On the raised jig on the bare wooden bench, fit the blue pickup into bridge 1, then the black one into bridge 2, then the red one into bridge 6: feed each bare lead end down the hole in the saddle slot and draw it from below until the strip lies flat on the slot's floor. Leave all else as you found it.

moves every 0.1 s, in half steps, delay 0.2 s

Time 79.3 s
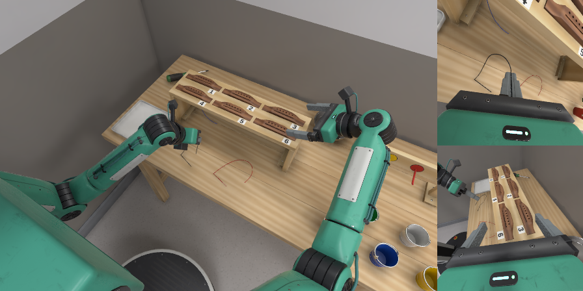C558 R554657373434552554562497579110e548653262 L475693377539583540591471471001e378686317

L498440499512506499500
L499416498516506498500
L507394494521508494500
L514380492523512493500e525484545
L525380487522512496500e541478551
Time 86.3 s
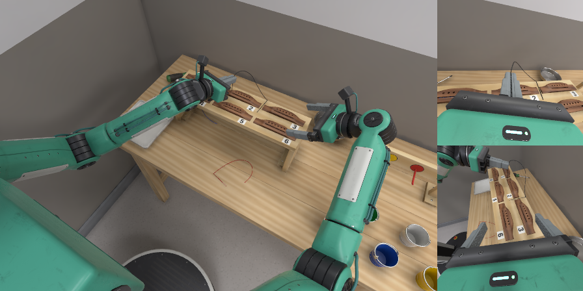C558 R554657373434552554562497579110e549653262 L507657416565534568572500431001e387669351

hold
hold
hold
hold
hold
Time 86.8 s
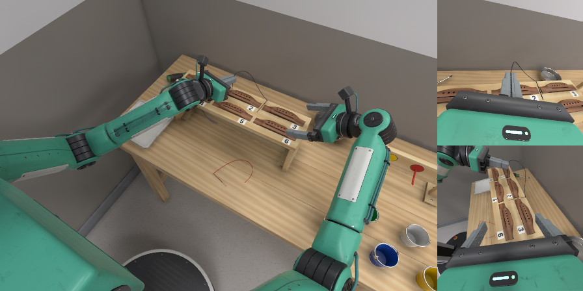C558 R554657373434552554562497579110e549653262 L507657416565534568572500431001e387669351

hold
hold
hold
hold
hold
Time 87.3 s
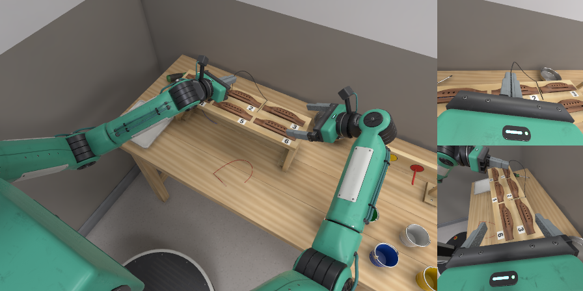C558 R554657373434552554562497579110e549653262 L507657416565534568572500431001e387669351

hold
hold
hold
hold
hold
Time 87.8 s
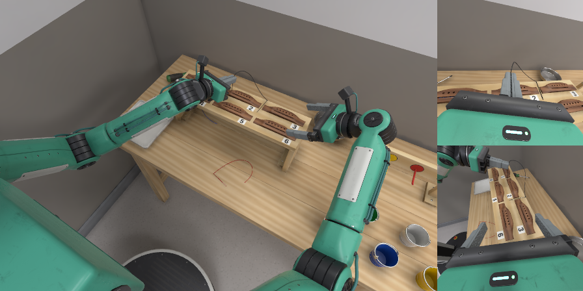C558 R554657373434552554562497579110e549653262 L507657416565534568572500431001e387669351

hold
hold
hold
hold
hold
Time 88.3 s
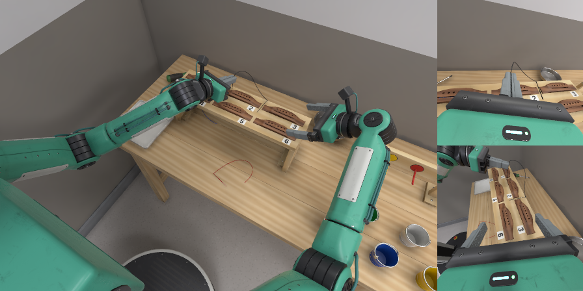C558 R554657373434552554562497579110e549653262 L507657416565534568572500431001e387669351

hold
hold
hold
hold
hold
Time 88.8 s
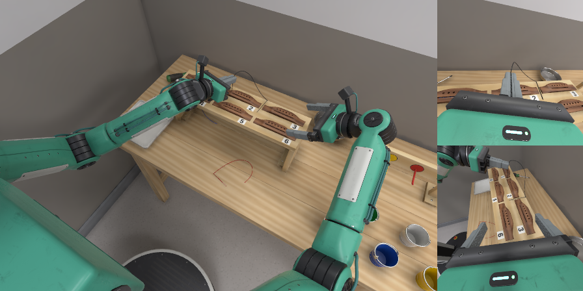C558 R554657373434552554562497579110e549653262 L507657416565534568572500431001e387669351

L498500499502504499500
L500502500502508499500
L501504502501514498500
L502506501501520498500
L502506501504522499500
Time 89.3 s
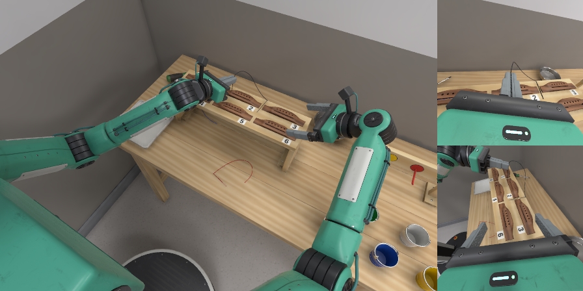C558 R554657373434552554562497579110e549653262 L507658416568534565569500428001e384668352

L504504501503520497500
L502506501501516498500
L500502500502510499500
hold
L498498499500502500500
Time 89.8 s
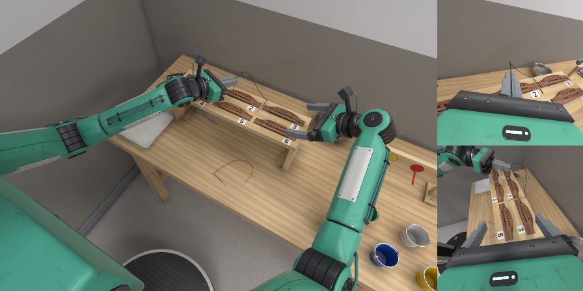C558 R554657373434552554562497579110e549653262 L508660417578531554556501417001e379663358

hold
hold
hold
hold
L497498497
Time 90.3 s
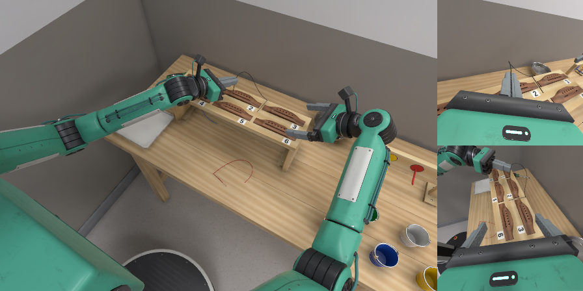C558 R554657373434552554562497579110e549653262 L508660417580531552554501416001e378662359

L499498496
hold
hold
hold
L497498497499500496500
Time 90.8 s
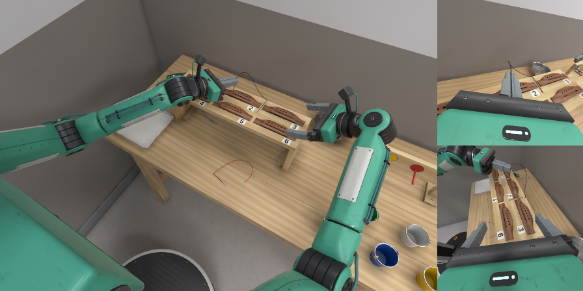C558 R554657373434552554562497579110e549653262 L508660417580531552554501416001e378663359

L495500497496500495500
L496502499496498495500
L496500499498498494500
L498502499
L498502499
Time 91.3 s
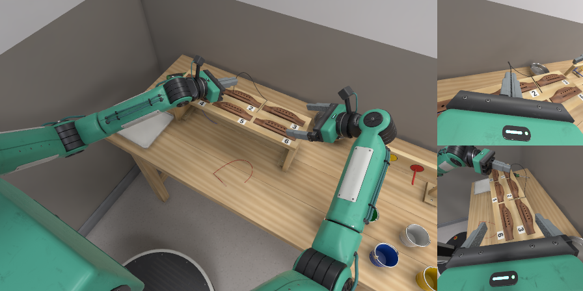C558 R554657373434552554562497579110e549653262 L508661417580529552555497416001e378664357

L498504499
hold
L498500499
hold
hold
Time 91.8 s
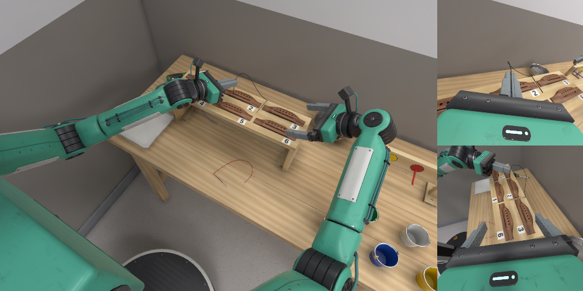C558 R554657373434552554562497579110e549653262 L508662417581529552555497416001e378665357

L497500497498500499500
L495502497497500497500
L494504500499500496500
L494506500498500494500
L496504499
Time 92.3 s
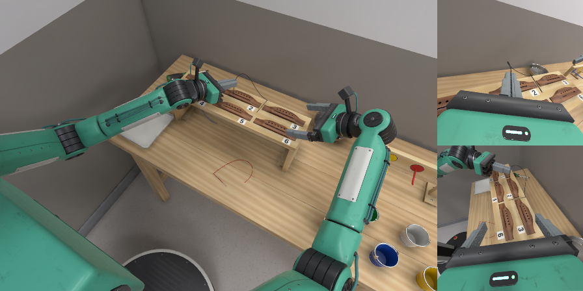C558 R554657373434552554562497579110e549653262 L508663417581528551555495417001e377665356

L498502499499500496500
hold
L497498497
hold
hold
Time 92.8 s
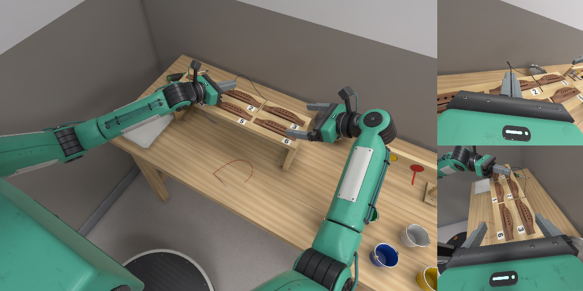C558 R554657373434552554562497579110e549653262 L507664417582526551555492417001e377666355

hold
hold
L498500499
L498502499504500499500
L497504497508500498500
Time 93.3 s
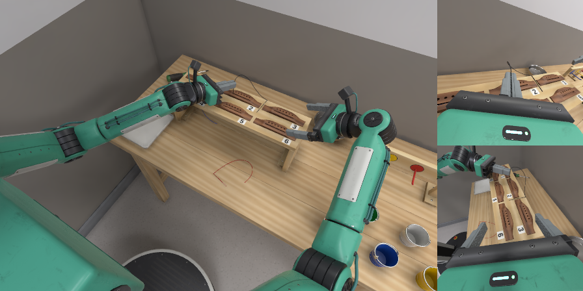C558 R554657373434552554562497579110e549653262 L507664417582526551555492417001e377666355

L496506495507500496500
L497508497508500498500
L499512496
L499514498503500503500
L498516499502500506500
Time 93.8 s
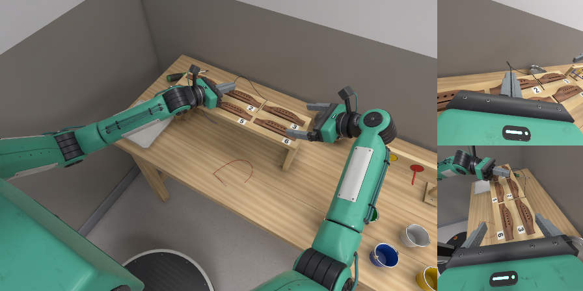C558 R554657373434552554562497579110e549653262 L507666416582522553554496416001e377669352

L498514499500500506500
L499510498502500506500
L499506498502500506500
L498504499
hold
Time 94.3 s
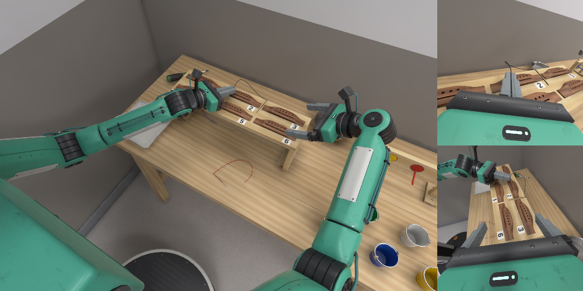C558 R554657373434552554562497579110e549653262 L507671416581525553554500416001e377669352

L498500499
hold
hold
hold
L498498499500500500509
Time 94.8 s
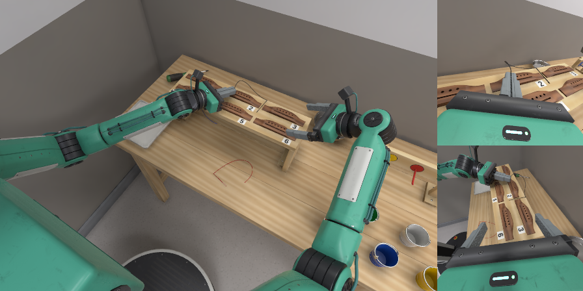C558 R554657373434552554562497579110e549653262 L507671416581526553554501416001e377669352

hold
hold
hold
hold
L495496495e497496505
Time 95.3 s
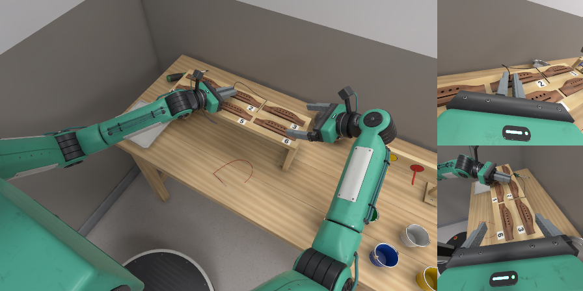C558 R554657373434552554562497579110e549653262 L507671416581526553554501416010e377669352

L487494491e491498505
L479490485502500501500e483502499
L473488479507500504500e476504496
L466484470518500512500
L464486462530502518500
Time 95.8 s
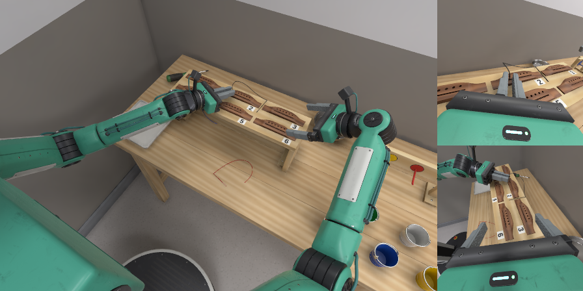C558 R554658373434552554562497579110e549654262 L504670414581526553554503416010e372669352

L469490457546504531500
L472494454557506540500
L474498451563506546500
L475500449568504549500
L476500451567504552500
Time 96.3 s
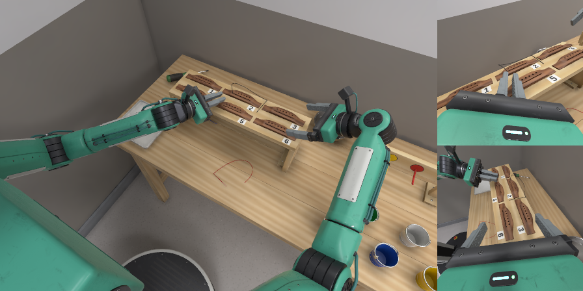C558 R554657373434552554562497579110e549654262 L495668403576524561544549425010e363670351

L479504454565504552500e487482518
L483514463565504554500e495482520
L490528472564502557508e505488517
L497540482563502559500e517490516
L503550489563502559500e523492514
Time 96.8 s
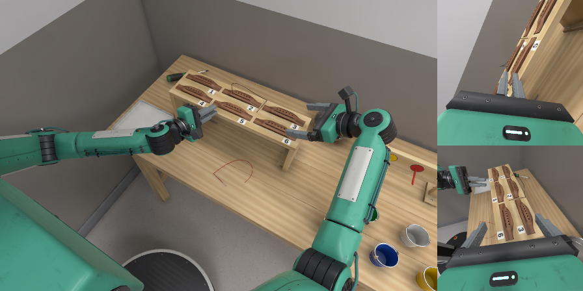C558 R554657373434552554562497579110e549653262 L490670391567518572502597474010e360666354

L505554495561502560500e529492513
L506556498559500560500e534494511
L506552507557498561500
L507552510555498563500
L508550514553496562500
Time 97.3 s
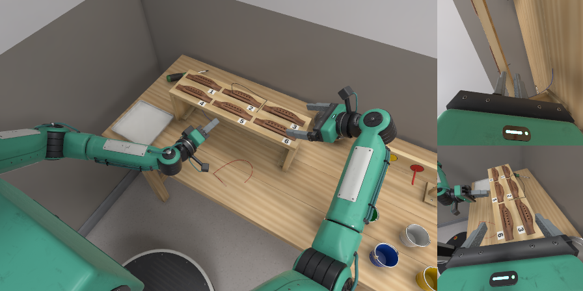C558 R554657373434552554562497579110e549653262 L491685389560509579447579531018e368664357

L507550517551494560500
L505542517543494556500e545492506
L504534513537494548500
L503524510526496532500
L501516504514498521500
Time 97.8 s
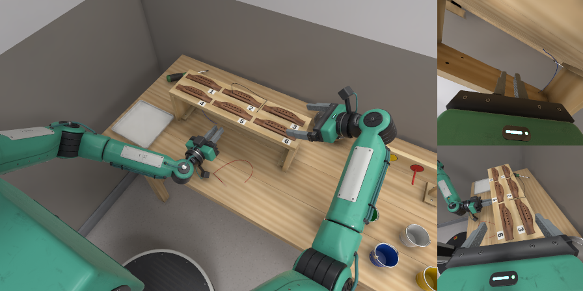C558 R554657373434552554562497579110e548653262 L494698394553501585416517552018e379663358

L498506501
L498500499501500502500
hold
hold
L505490509502500499500
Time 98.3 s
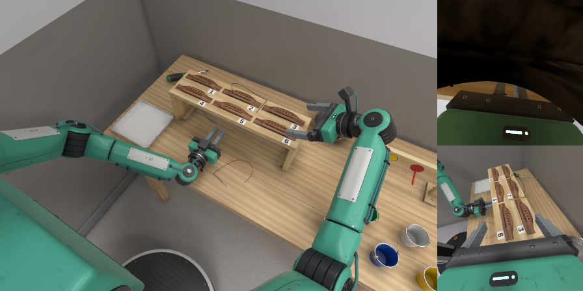C558 R554657373434552554562497579110e548653262 L494701395552500586414500552018e381663358

L510480520503500497500
L521466536507498494500
L529456550510498493500
L533450557513500494500
L533450557513500494500
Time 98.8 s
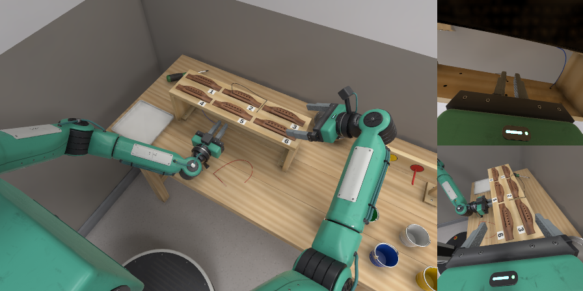C558 R554657373434552554562497579110e548653262 L499695403551493586414501551018e386661360

L527460551509500493500e539476514
L522468540507500494500e534480511
L516478529505500496500e526486505
L510486520
L506488513502500499500
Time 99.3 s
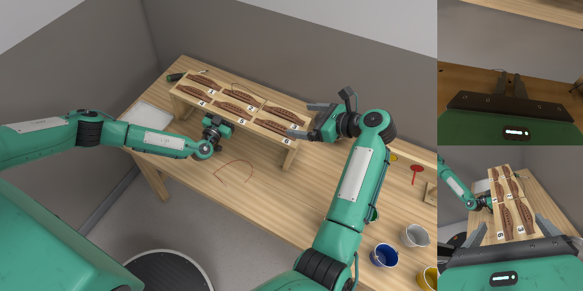C558 R554658373434552554562497579110e549653262 L507685416550484585414500551018e395656363

L502492508
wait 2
L498498499
hold
L498498499500500500497
L498498499500500500496
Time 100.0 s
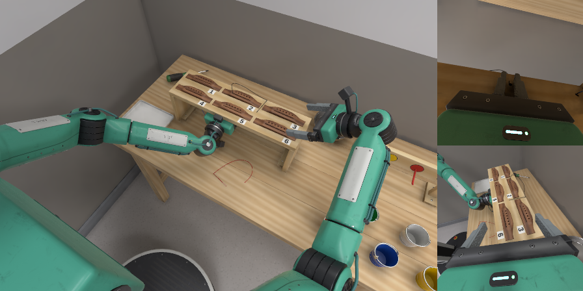C558 R554657373434552554562497579110e549653262 L508684418550483585414500551018e396655363

hold
L498498499502500499497
hold
L498498499499500498497
hold
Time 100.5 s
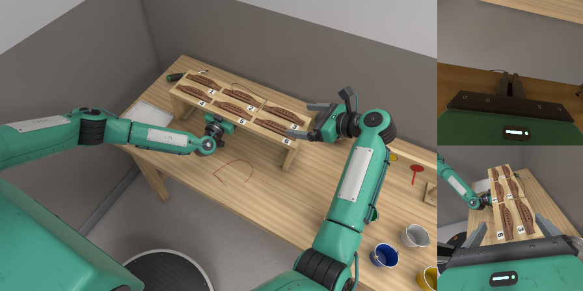C558 R554657373434552554562497579110e549653262 L508684418550482585414500551011e396655363

L496498499500500500497
hold
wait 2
L498500499
L498504499
L497514497498500501500
